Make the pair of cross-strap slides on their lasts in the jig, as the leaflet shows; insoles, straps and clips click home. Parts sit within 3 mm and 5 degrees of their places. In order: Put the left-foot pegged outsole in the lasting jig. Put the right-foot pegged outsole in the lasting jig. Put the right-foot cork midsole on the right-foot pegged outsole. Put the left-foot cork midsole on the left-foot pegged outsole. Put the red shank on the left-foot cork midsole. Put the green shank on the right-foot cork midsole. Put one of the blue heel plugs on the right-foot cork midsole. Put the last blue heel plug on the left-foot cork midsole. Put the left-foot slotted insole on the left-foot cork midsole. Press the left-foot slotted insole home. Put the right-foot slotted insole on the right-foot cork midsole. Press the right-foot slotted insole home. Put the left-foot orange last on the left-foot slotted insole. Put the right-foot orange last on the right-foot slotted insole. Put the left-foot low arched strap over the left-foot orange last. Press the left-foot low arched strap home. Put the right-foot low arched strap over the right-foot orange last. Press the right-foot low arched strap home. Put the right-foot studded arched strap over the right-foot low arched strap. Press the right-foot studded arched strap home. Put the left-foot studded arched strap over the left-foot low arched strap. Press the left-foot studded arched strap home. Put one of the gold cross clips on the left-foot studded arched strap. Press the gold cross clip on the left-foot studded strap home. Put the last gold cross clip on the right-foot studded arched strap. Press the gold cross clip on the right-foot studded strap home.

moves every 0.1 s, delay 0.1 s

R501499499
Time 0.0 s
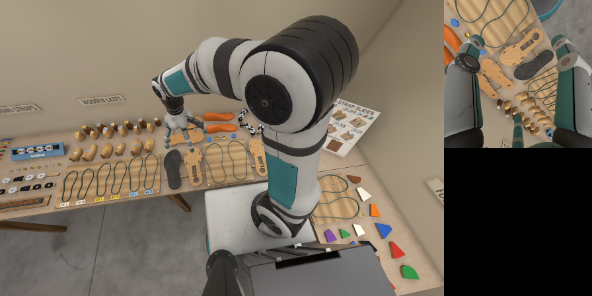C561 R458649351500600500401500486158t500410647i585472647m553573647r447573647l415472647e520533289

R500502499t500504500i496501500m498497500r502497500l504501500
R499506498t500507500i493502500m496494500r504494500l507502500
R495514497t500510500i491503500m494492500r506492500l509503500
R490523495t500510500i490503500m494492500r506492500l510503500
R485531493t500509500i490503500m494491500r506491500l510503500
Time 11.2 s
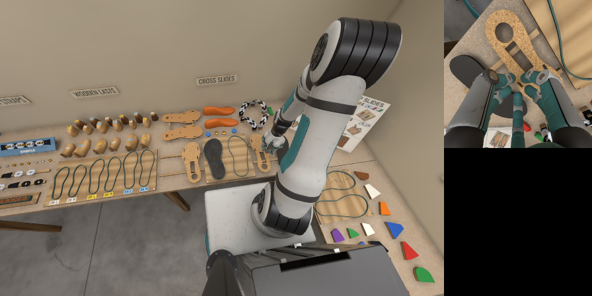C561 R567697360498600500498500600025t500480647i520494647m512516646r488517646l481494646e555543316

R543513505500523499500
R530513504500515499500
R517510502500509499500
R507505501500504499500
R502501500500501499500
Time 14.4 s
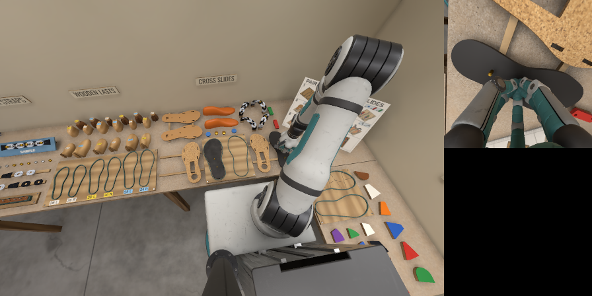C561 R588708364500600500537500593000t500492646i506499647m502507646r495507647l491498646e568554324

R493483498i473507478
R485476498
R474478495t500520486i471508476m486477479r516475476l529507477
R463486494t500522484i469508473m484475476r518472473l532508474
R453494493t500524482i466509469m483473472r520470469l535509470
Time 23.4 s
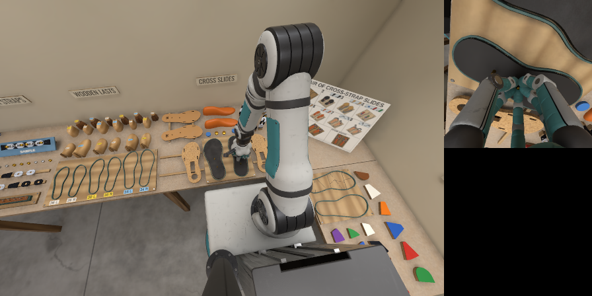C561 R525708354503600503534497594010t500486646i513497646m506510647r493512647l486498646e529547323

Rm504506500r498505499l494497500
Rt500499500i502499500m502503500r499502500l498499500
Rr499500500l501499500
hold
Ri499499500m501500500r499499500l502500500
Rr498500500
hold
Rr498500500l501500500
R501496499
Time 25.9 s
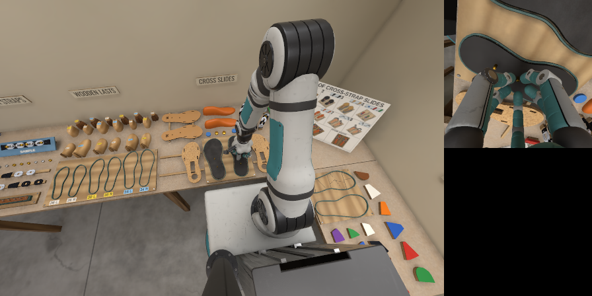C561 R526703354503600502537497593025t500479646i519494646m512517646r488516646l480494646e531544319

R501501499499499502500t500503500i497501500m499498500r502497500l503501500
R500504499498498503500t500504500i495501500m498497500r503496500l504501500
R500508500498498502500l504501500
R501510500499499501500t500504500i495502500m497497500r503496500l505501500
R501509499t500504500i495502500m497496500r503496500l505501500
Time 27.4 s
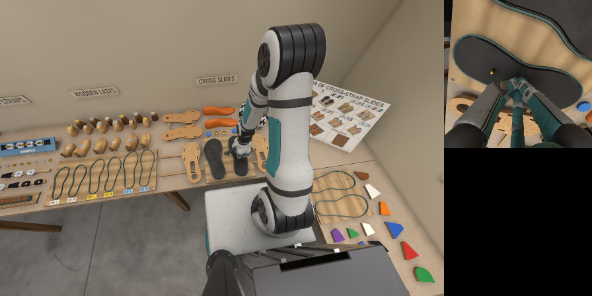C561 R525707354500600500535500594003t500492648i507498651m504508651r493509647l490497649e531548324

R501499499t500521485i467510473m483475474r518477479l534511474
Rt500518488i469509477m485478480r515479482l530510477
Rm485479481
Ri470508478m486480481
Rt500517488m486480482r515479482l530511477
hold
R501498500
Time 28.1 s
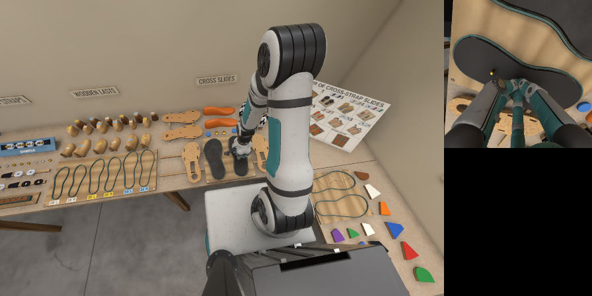C561 R525707354500600500535500594000t500493646i506499649m504507647r494508646l492497649e531548324

R501494500500500501500
R501490500500500502500
R502491500500500502500
R502494500m486481483r515478481
R501497500500499501500t500519486i467509474m484478480r517476478l533512473
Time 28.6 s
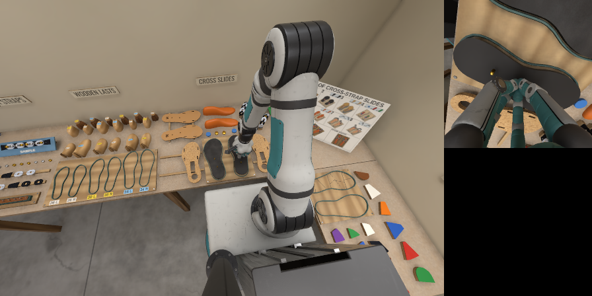C561 R525704355498600500535501594000t500493646i506499649m505507647r494508646l492498648e532546321

Rt500521484i464510470m482476477r518473474l535513469
R501499499t500523482i461512466m480474473r520471470l538513465
hold
Rm481474474
R501500498501501501500i462511466
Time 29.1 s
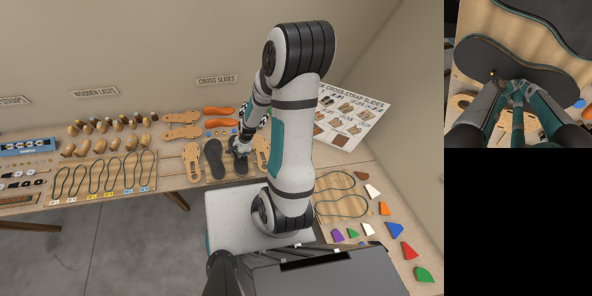C561 R525704355497600499534501594000t500494645i506500649m504507647r494508646l492498648e533546321

R501502498501501502500
R501504498
R501505500
R501505500m481475475r520470469l538514464
R501504499
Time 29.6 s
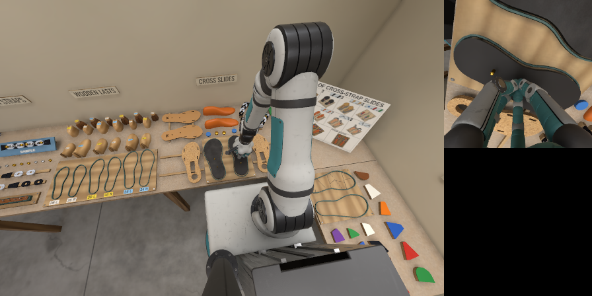C561 R525707355495600500535501594000t500494645i506500649m504507647r494508646l492498648e533547323

hold
hold
hold
R501500499t500512492i479506486m490487490r512483487l522508485
Rt500499500i499500500m500499500r500499500l501500500
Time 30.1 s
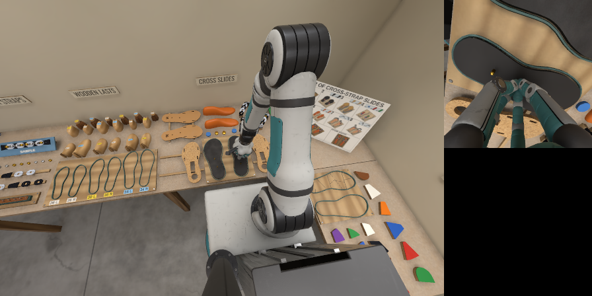C561 R525707354495600500535501594000t500494645i506500649m504507647r494508646l492498648e533548324

R501500500500500501500i501500498m500501500r500501500l499500499
Ri501500498l499500499
Rt500500499i501500497m500500499r500500499l499500499
Rt500500499m500501499r499501499l499500499
Rt500496499i505498498m503504499r497504499l496499499
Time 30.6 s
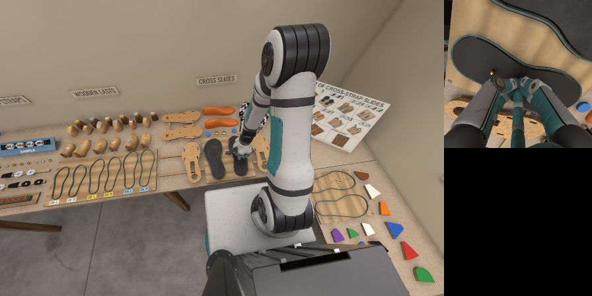C561 R525708355495600500535502594004t500491646i509499648m506509647r493509646l490497648e533548324

R501498499t500490500i512496498m504507499r494508500l490497498
R501493499t500488501i511496500r494508501
R501488498500500499500t500493501i507497500r497504501l494498499
R501484499500500497500t500498501i502498501l498499501
R500484499500500496500m501500500r501499500
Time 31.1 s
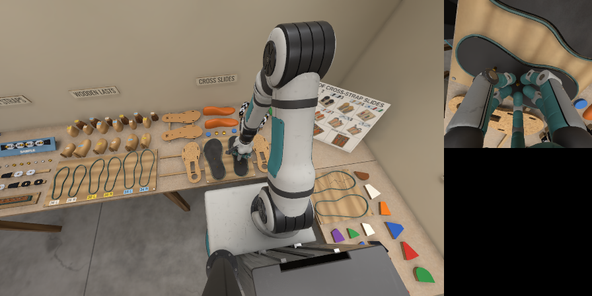C561 R526704354496600500535501594023t500480646i519495646m509515646r488517646l481494646e533546322

R500490499
R501496500500500499500i499500500m501500500l501500500
R501499500500500499500
hold
hold
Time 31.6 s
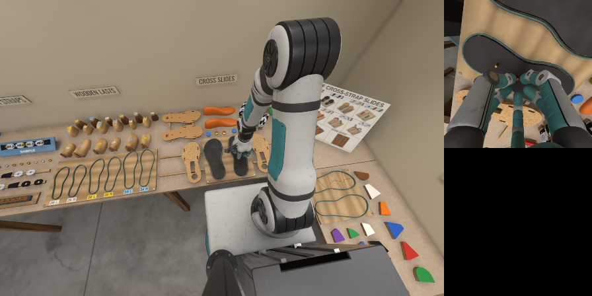C561 R525701355500600500535500594022t500481647i518494647m510515646r489516646l481494647e532543318

hold
Rt500497502i505498502m503503502r498502502l496498502
Rt500480506i525492507m513516506r488516506l476492507
Rt500454506i563479502m527537506r473537506l441481503
Rt500443500i579474488m536549500r464549500l424476490
Rt500449494i570477476m531543495r469543495l436480482
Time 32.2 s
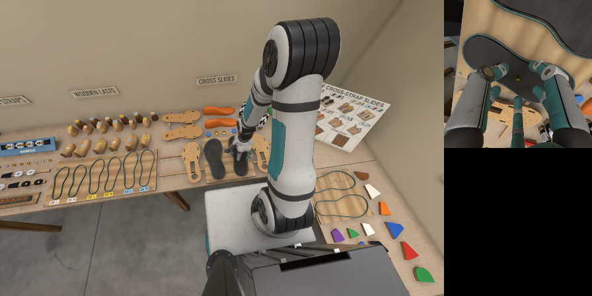C561 R525701355500600500535500594080t500450654i556482654m527538653r472538653l446482655e532543318

Rl456486477
Ri518494487l479493485
Ri508498493m503504498l488496490
Rl494498495
R502498499500501500500t500504500m500500499r500499499
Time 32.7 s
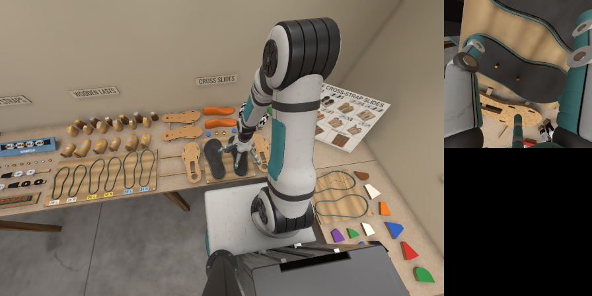C561 R525701355500600500535500594158t500410647i611464630m553572647r447572647l390464631e532543318

R506494501500505500500t500512500m497496500r503496500
R511490504500511500500t500512500m495494500r505494500
R521490510501521500500t500510500m494492500r506493500
R532493516501532501500t500506499m494492499r506492499
R542501520501543501500t500500501i500500501m499499500r501499500
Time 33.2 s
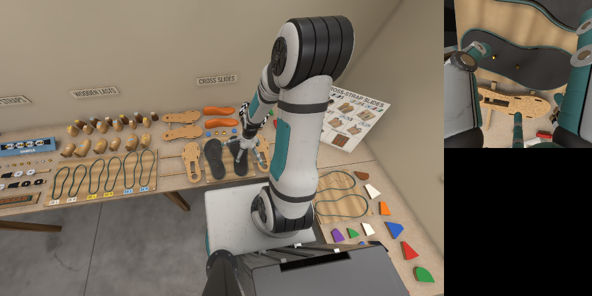C561 R532697358500600501556499583141t500424647i613464629m547565647r453565647l387464629e535542316

R548509523501549501500t500514502i498500502m491488502r509488502l504501503
R545515522501545501500t500495500i500500501m499499500r500499500l501500500
R538519518501538500500t500498499m499498499r501498499l499500499
R526516512501527500500t500496499
R515510507501516500500t500519500i498500502m491487500r510487500l501500501
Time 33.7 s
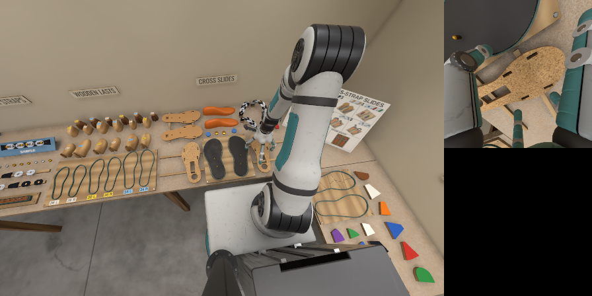C561 R554705369499600502599501517132t500425647i613464630m543559647r457559647l388464629e548548324

R507504503501507499500t500500499i501499499m500500499r500500499l500499500
Rt500497499m501502500r499502500
Rl499500499
hold
hold
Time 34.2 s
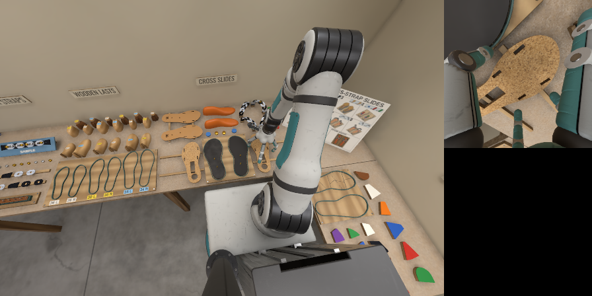C561 R557706371500600503600500507129t500427647i613463629m542559647r458559647l387463629e550551327

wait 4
R500501500t500506500m499498500r501498500
R500504500t500508500m498497500r502497500
R500507499t500506500
R500509499t500502500m498497500r502497500
R500508499m498497500r502497500
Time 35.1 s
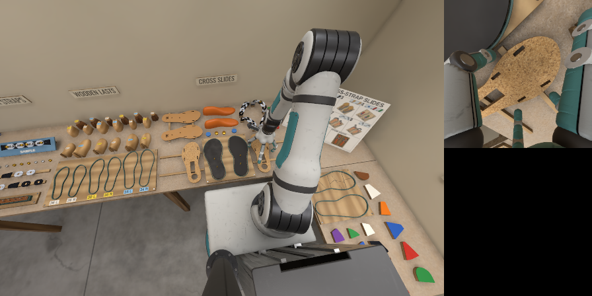C561 R557708371500600503600500507122t500433647i613463629m541557647r459557647l387464629e550552328

R501506499m498497500r502497500
Rt500501500m498497500r502497500
Rt500503500m498497500r502497500
Rm498497500r502497500
Rt500504500m498497500r502497500
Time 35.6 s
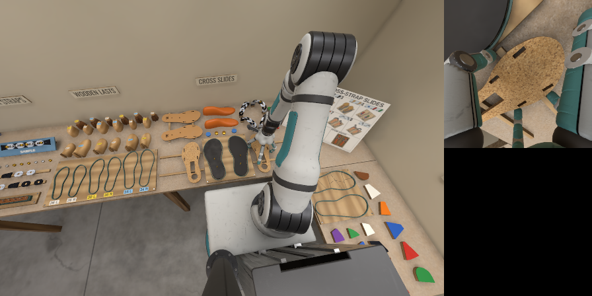C561 R557711371499600503600501507116t500433647i613463629m538553647r462553647l387464629e551554330

R500500499500500500500t500503500m498496500r502496500
Rm498496500r502496500
Rt500502500m497496500r503496500
Rt500498500m500501500r503496500
hold
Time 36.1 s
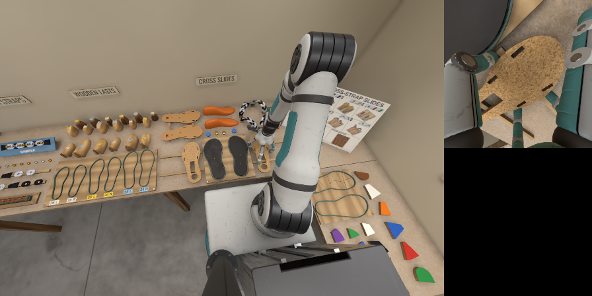C561 R557711371499600503600501507106t500437647i613463629m536550647r465548647l387464629e551554331

Rt500501500m500499500r500500499
Rt500505500i499501501m498496500r502498500l502500502
Rt500509500i495502504m496494500r503496500l505501504
Ri493502506r504495500l506502505
Rt500509499i494502505m495493499r504494499l506502505
Ri494502505l506502505
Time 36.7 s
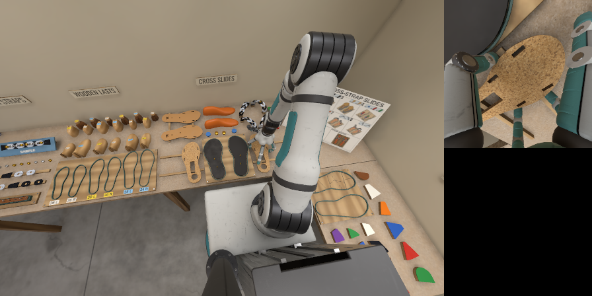C561 R557711371499600503600501507104t500438647i609465633m536549647r467546647l391464632e551554331

Ri494502505l506502505
Rt500508500i494502504l506502505
R500498499t500507500i494502504m496494500r503495500l506502505
R499494499t500506500m497495500r502496500
R497488499t500505500i496501502m497496500r502497500l506502504
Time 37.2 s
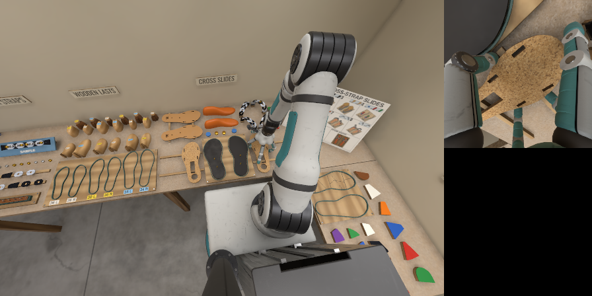C561 R557711371499600503600501507103t500438646i600468640m535549646r467546647l395466635e551554330

R491478497m498496500r501497500l505502503
R482471496t500504500i499500500l503501502
R471475496i502500499m499496500l502501501
R463485494i504499498l500500499
R458496494i504499498l499500499
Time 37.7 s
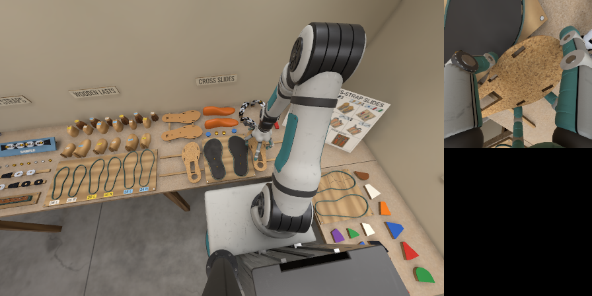C561 R549700370499600503600500507104t500437647i597468641m535549646r467546647l401468640e545546322

R457504494i503499498r501498500l497499498
R463510494t500504500i502499498
R472512495499501501500i502499498r500498500l498499499
R483510497
R491506498
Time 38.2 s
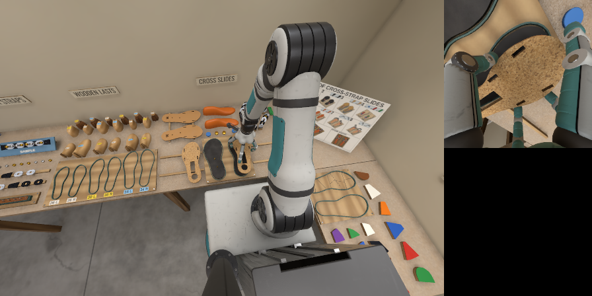C561 R528703367500600502600500507104t500437647i601467638m535549647r467546647l398467638e534547324

R497503498i501500499m500497500l499500500
hold
hold
Ri501500500l498499498
hold
